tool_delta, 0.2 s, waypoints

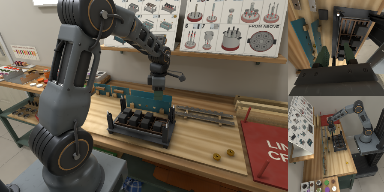R 56 375 627, 0 100 0, -8 0 -100, 43. Base. Camera 560, -1 52 85, 100 3 0

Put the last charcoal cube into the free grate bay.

R516491497500500535500 B500500500
